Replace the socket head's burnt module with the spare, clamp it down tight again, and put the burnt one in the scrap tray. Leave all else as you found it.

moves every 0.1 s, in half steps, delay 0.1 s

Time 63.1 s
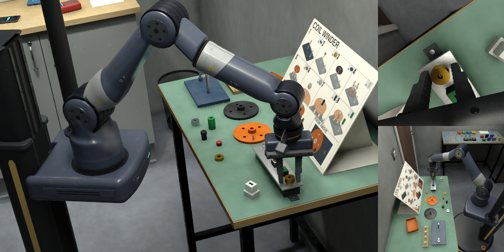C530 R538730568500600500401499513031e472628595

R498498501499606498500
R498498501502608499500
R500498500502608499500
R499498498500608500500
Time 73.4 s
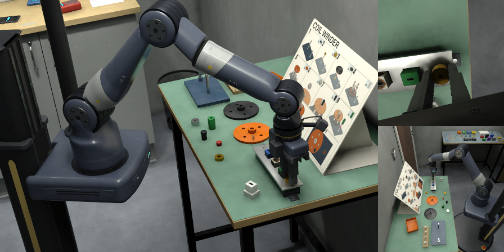C530 R538729568500600500549500413023e471628595

R499498503500392500500
R497498504500394500500
R497498504498394501500
R497498504498392501500
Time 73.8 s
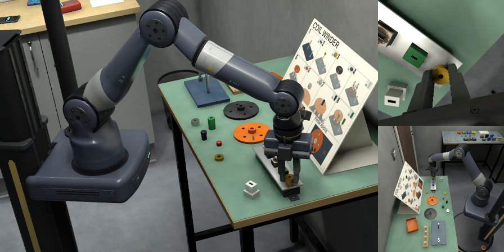C530 R539729567500600500597500474023e471628595

R497498504500394500500
R497498504500394500500
R496498502500394500500
R496498502501392502500
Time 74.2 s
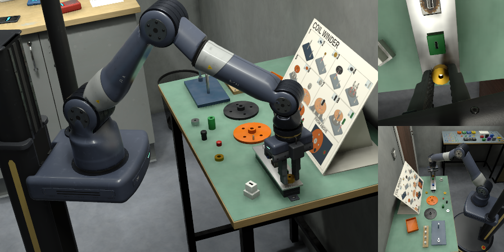C530 R539729568501600500586500551023e471628595

R496498502499394503500
R496498502498392501500
R496498502498390501500
R496498502498392501500
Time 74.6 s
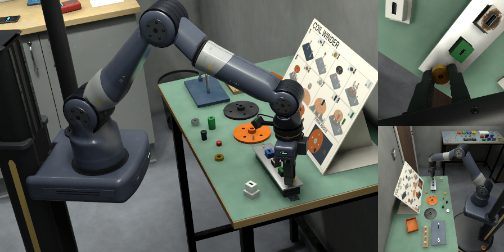C530 R539729568501600500533500594023e471628595

R496498502499394503500
R496498502499392503500
R496498502498392501500
R496498502498392501500
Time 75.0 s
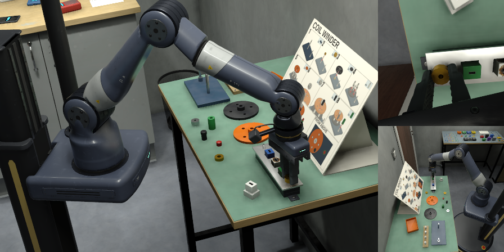C530 R539729568500600501446500584023e471628595

R496498502498394501500
R496498500498392501500
R496498500498392501500
R496498500498392501500
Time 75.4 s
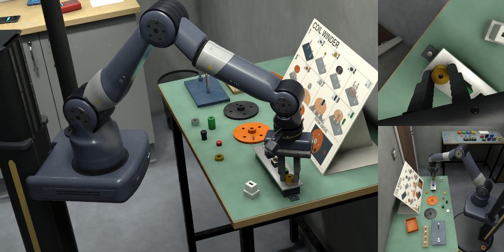C530 R539729568500600500402500521023e471628595

R496500500498392501500
R496500502500394500500
R498500501500398500500
R498500501498422501500
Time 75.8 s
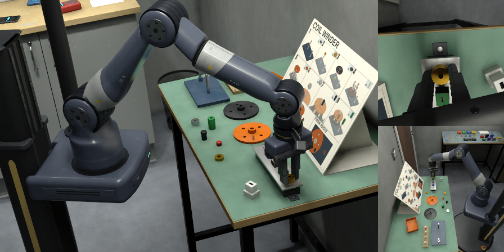C530 R538729568500600500412500452023e471628595

R498500501500450500510
R498500501500472500508
R497498499
R497498499498514501500
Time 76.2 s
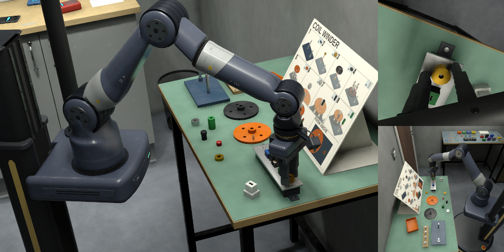C530 R538729568500600500440500420032e471628595

R497498499500536500500
R498498501500566500500
R498498501499592498500
R498498501499604498500
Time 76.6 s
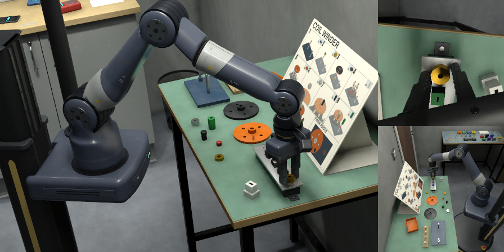C530 R538729568499600500421500439031e472628595

R497498499500606500500
R497498499502608499500
R498500501502606499500
R498498501500606500500
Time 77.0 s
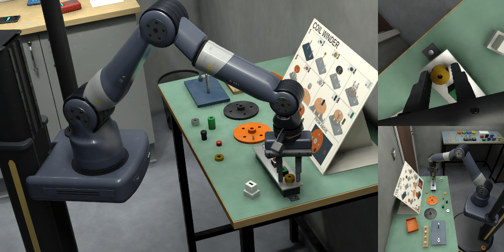C530 R538729568500600500403500523031e471628595

R500498500500606500500
R497498499500608500500
R497500499500608500500
R498498501500608500500
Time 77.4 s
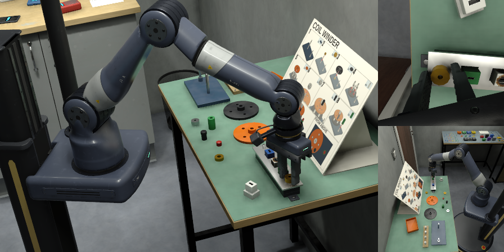C530 R538729568500600500440500580031e471628595

R498498501500606500500
R498498501499608498500
R497498499499608498500
R497498499502608499500
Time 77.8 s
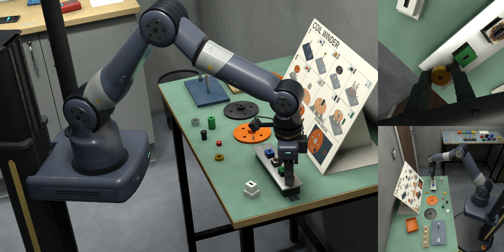C530 R538729568500600500516500599031e471628596

R497500499502608499500
R498500501500608500500
R498498501500608500500
R500498500499608498500
